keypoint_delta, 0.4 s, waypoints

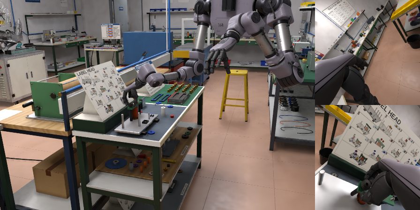R -163 489 1587, -2 100 2, -86 -3 51, 33, tips 15 23 124, 23 71 125, 5 71 125, -11 40 66, -27 38 59. L 241 228 1165, -1 98 -21, 84 12 52, 96, tips 15 12 123, 26 -105 124, 5 -106 125, -16 -106 122, -40 -102 103. Base. Camera 1424, -1 30 95, 100 2 0

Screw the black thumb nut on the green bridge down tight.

R501499506505501542492500438t500501500i500499500m500500500r500500500l500500500 L500500500500500500500500500 B500500500
